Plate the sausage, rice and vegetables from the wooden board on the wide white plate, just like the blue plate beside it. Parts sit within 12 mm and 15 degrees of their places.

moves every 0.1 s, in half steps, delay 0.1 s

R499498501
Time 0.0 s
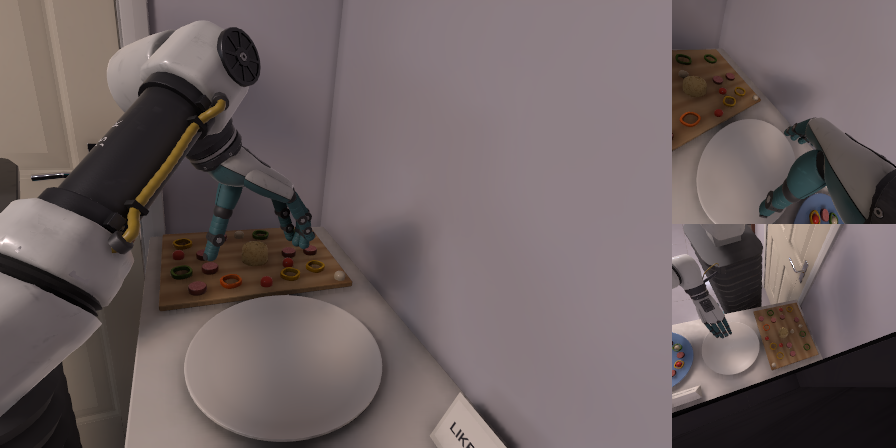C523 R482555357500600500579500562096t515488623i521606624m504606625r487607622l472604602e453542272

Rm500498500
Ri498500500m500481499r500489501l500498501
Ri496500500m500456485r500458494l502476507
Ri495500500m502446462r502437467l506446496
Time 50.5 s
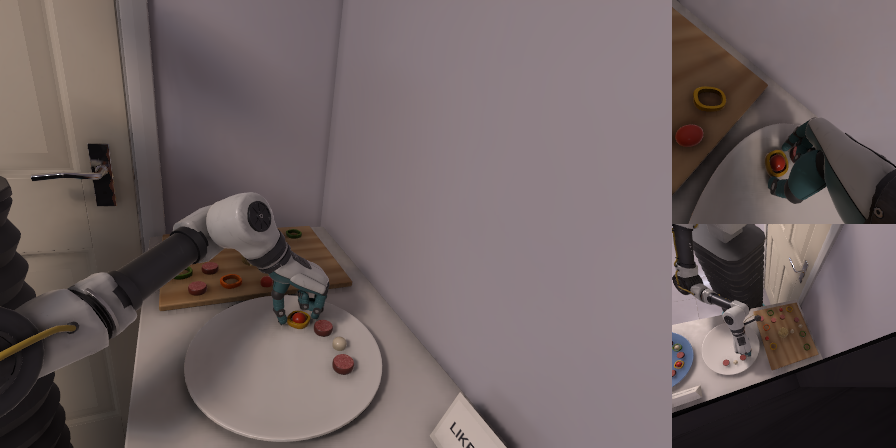C523 R498602382500600500592500538028t515516624i515576625m507543569r490541561l478540555e430564306

R500498503m500500503r500500502
Rr500500502l500500502
Rr500501502l501499503
hold
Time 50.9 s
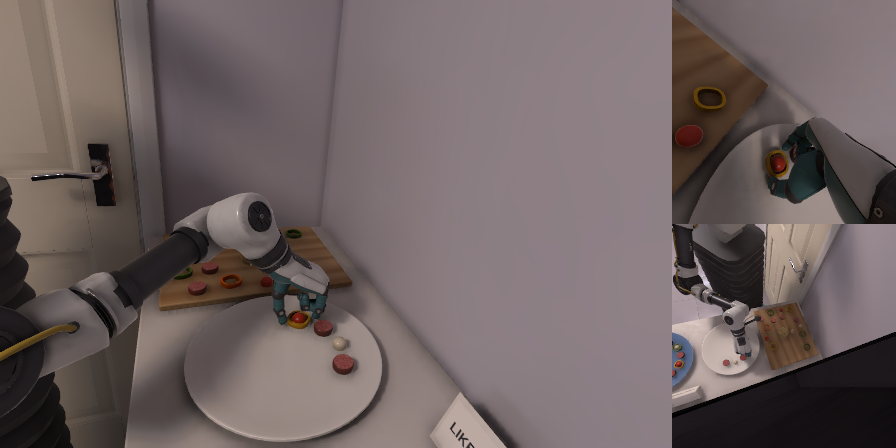C523 R498602382500600500592500538029t515516624i515577625m507544574r490540565l478540557e430564307

hold
R499488501
R497474503
R496450517500496500500
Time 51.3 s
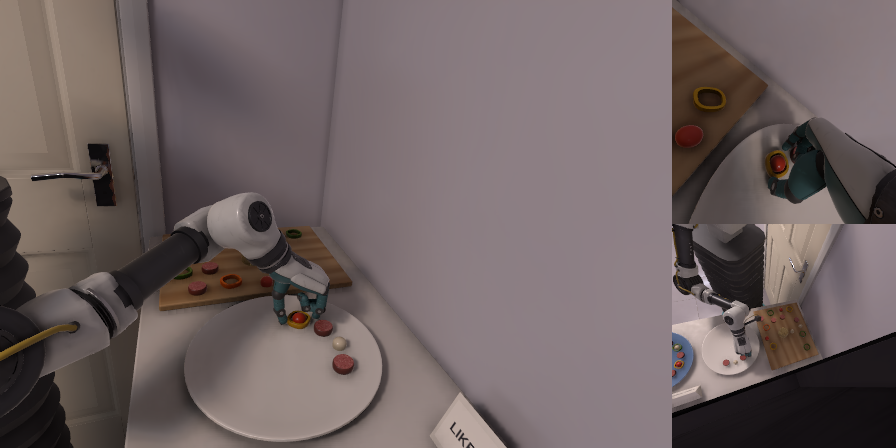C523 R498601382500600500592500538029t515516624i515577625m507543574r490540566l479539559e430564307

R492430536500492500500t500496500i500504500
R489434569500490500500
R485450597500488500500t500497500
R482474615499488501500
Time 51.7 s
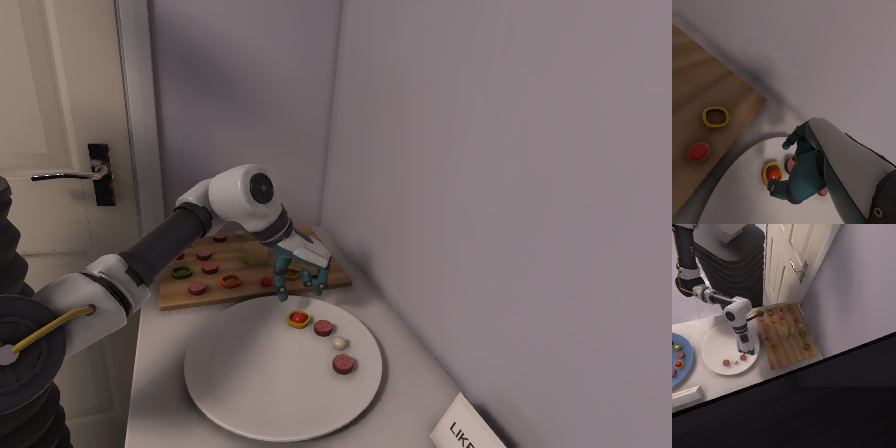C523 R497591388501600500591499542033t515514624i515580625m507543574r490540566l479539559e432564313

R480486622500486500500
R480496622500486500500
R480498619500486500500
R479496618500488500500
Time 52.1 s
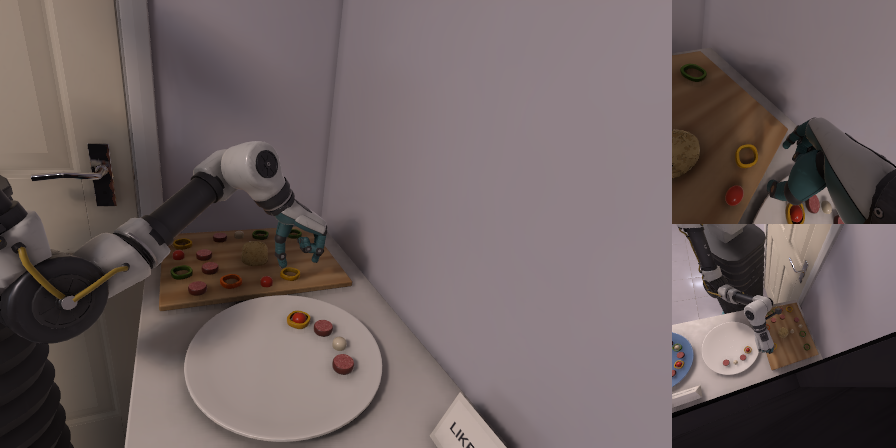C523 R494588411500600500587500550034t515513624i515581625m507543574r490540566l479539559e426567340

R480496619501488499500
R480496619501488499500
R480496619501486499500
R479496618500486500500
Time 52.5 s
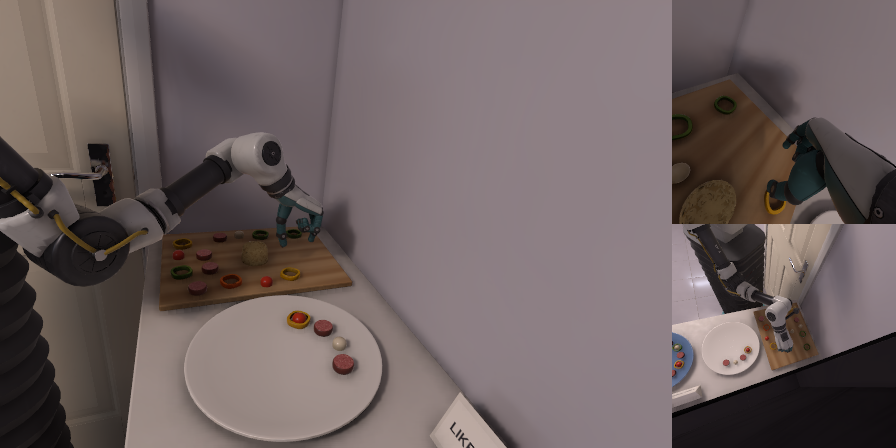C523 R491588434500600500582500557034t515513624i515581625m507543574r490540566l479539559e422561361

R481498616500486500500
R481500608501488499500
R483504598501490499500
R486510574501492499500
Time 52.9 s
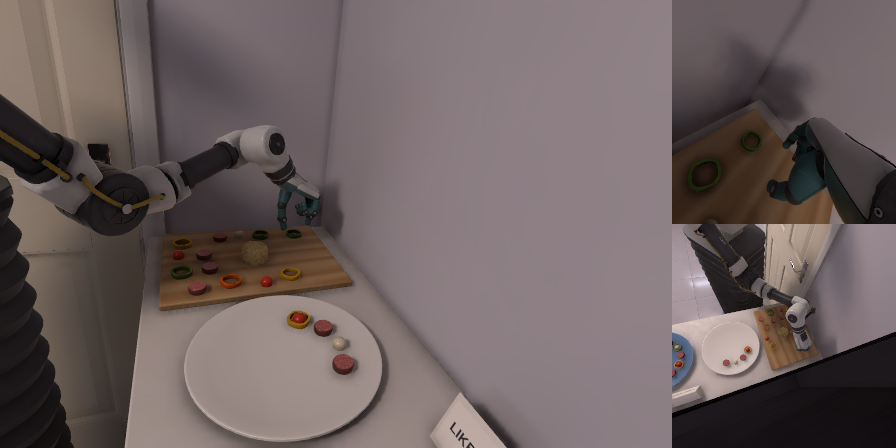C523 R487588456499600499577501564034t515513624i515581625m507543574r490540566l479539559e421551377

R490512549
R493512522501498499500
R497508508
R499504501
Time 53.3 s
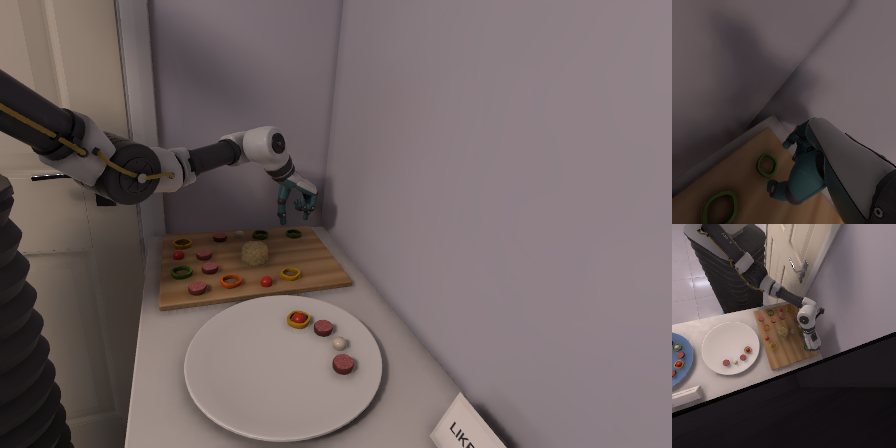C523 R486591467500600499574500567034t515513624i515581625m507543574r490540566l479539559e422543385

R497502500
R497500500500498500500
hold
hold
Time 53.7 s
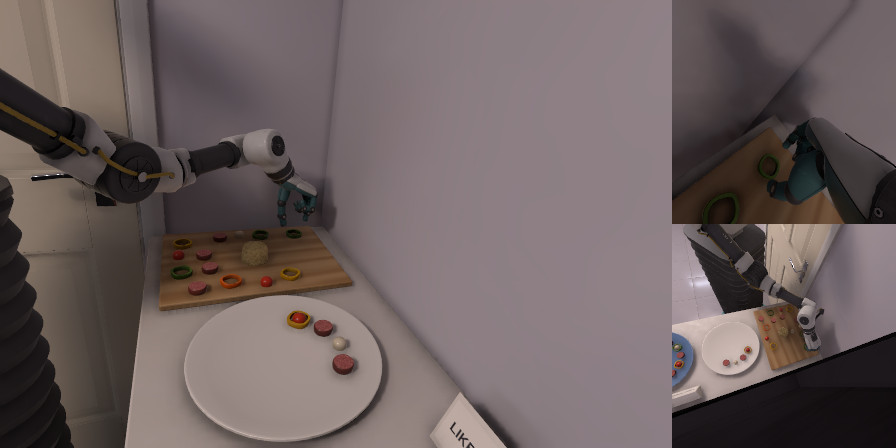C523 R485592468500600500574500567034t515513624i515581625m507543574r490540566l479539559e422543385

hold
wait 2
R497496497
R496496496
hold
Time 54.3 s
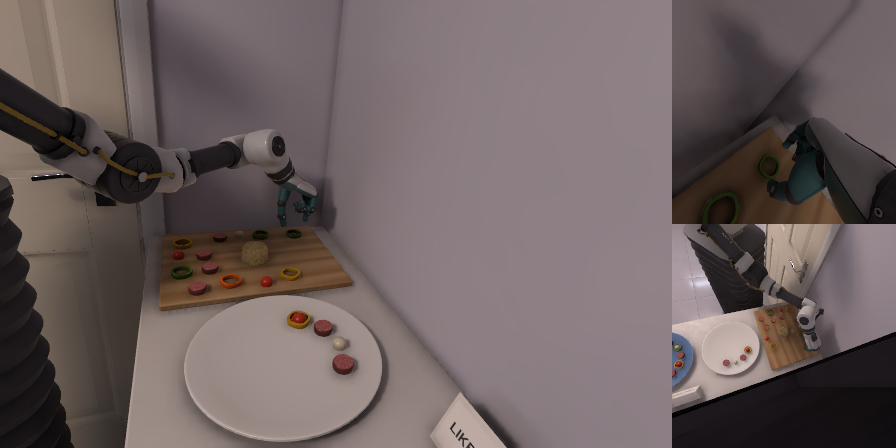C523 R486592468500600500573500568034t515513624i515581625m507543574r490540566l479539559e423543385

hold
hold
R497510500
R499526499t500502500i500499500
R497538497t501506500i501495500m500500499r500500499l500500499
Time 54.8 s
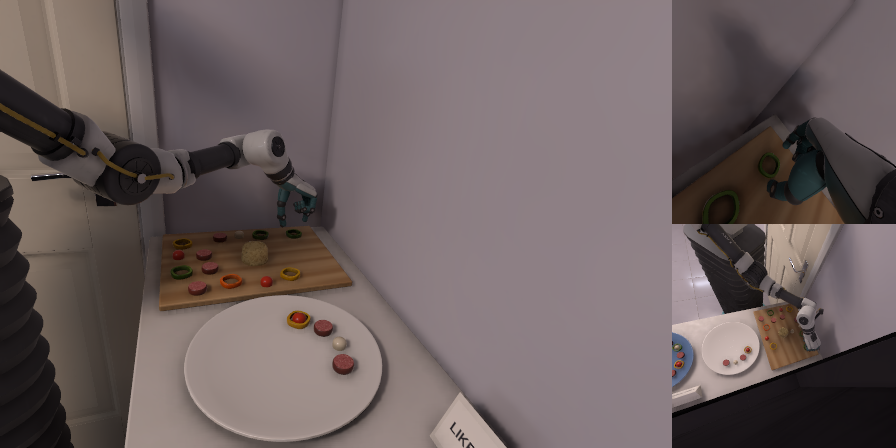C523 R485592468500600500573500568034t515513624i515581625m507543574r490540566l479539559e422543385

R499534499t500505500m499500500r499500500l500499500
R497522500t500505500i500495500
R497510500t500504500i500495500m500500501r500500501l500500501
Ri500495500
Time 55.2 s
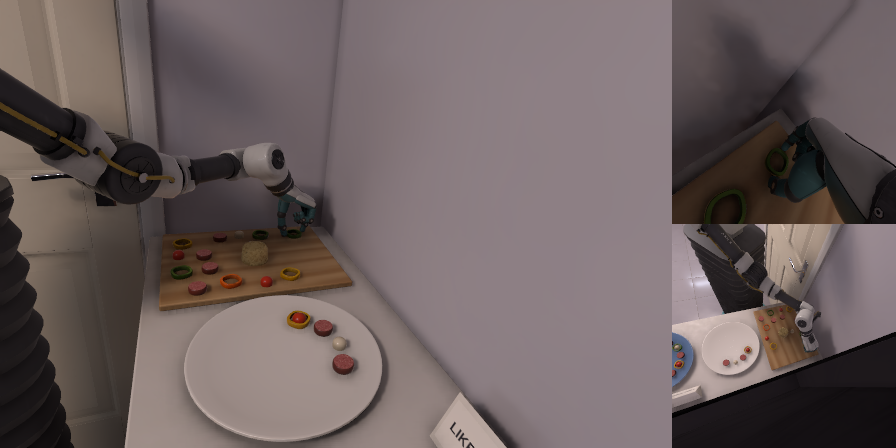C523 R486599467500600500573500568026t515518624i515576625m506543574r490540566l479539559e423543385

Rt500504500i500495500
Rt500503500i500497500m500500499r500500499l500500499
Rt500505499i500495499m500500497r500500497l501500497
hold
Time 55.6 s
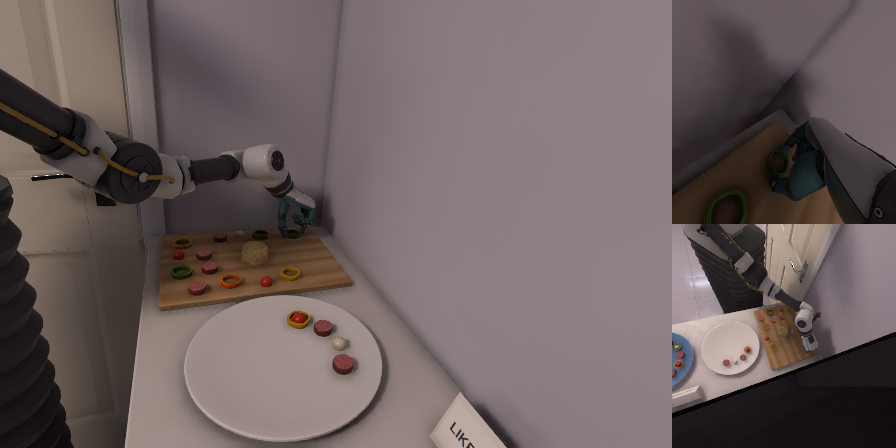C523 R485600467500600500573500568023t515520625i515573626m506543574r490540566l478539559e423543385

Rt500507499i500493499m500500497r500500497l501500497
R497490497i501494499m500500497r500500497
R497478497m500500497r500500497l500500498
R502458485i501494499m500500497l500501498
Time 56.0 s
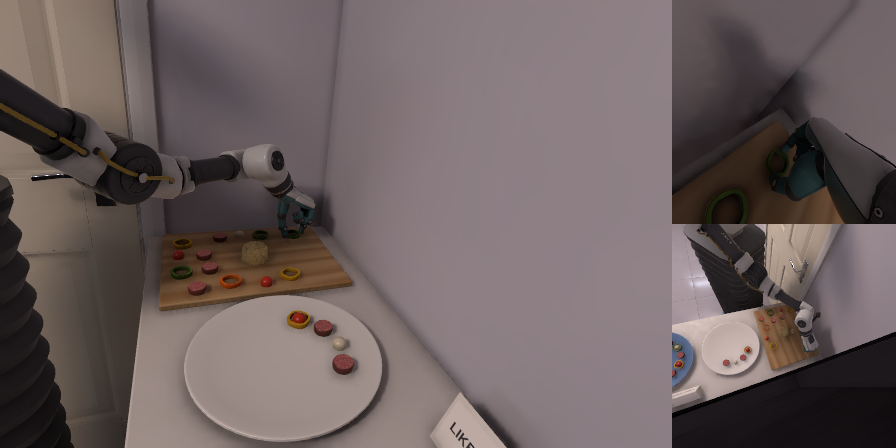C523 R485600467500600500573500568021t515521624i515572625m506543569r490540562l479539556e423543385

R507440469500502500500
R518440439500504500500m500501498r500501499l500501499
R525452414500504500500
R530474393500504500500
